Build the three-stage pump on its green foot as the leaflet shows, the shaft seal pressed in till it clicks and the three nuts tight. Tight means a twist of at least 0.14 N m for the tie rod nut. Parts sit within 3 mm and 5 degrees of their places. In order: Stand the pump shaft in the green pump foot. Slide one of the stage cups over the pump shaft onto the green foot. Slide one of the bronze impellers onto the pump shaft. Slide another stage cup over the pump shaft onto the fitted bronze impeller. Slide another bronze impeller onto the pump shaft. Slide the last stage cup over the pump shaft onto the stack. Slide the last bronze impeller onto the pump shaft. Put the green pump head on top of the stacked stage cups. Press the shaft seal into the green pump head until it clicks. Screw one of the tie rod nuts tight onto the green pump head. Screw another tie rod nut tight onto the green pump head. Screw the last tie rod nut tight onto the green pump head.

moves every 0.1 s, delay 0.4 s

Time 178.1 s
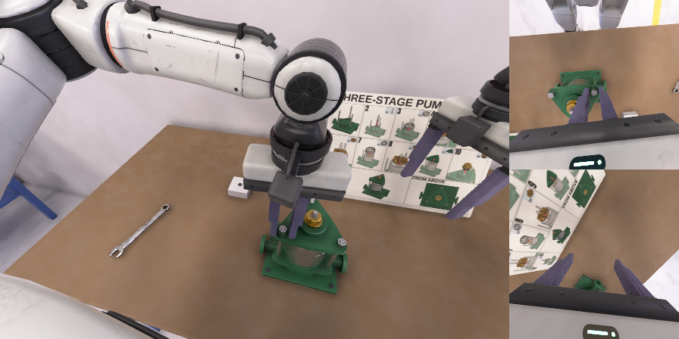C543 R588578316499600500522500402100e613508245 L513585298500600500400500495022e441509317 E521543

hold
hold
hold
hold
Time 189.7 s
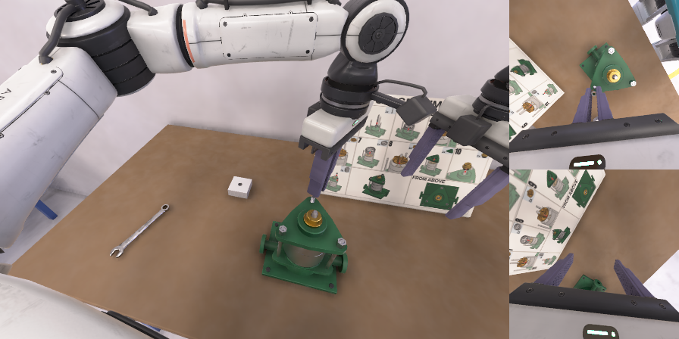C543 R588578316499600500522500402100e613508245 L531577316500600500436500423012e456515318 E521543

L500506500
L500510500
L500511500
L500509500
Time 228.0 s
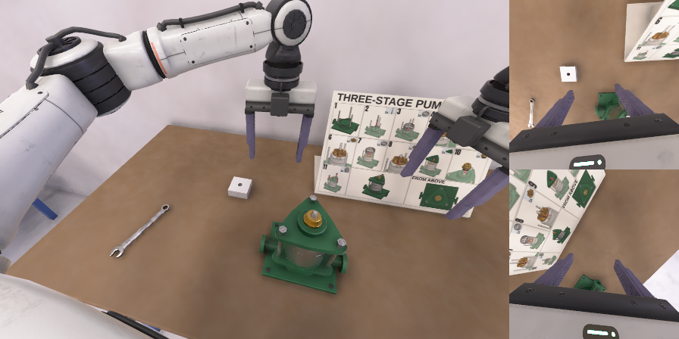C543 R588579316500600500522500402100e613508245 L513578345500600500599500488100e442525321 E521543

hold
hold
hold
hold
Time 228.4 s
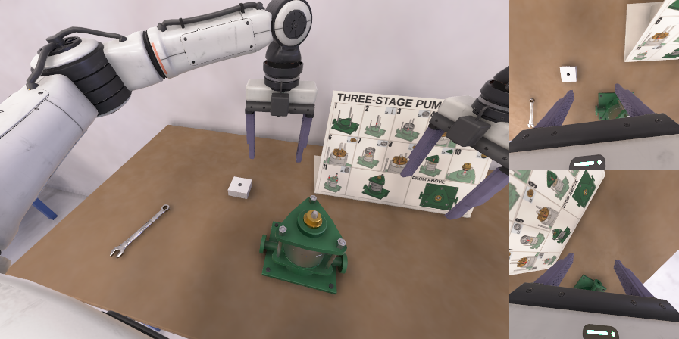C543 R588579316500600500522500402100e613508245 L513579345500600500599500488100e442525321 E521543

hold
hold
hold
hold
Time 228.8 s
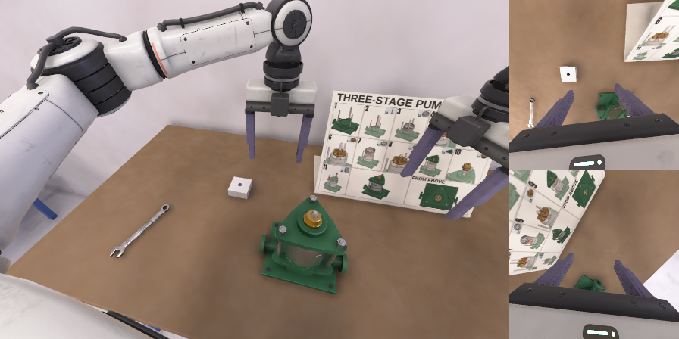C543 R588579316500600500522500402100e613508245 L513579345500600500599500488100e442525321 E521543

done
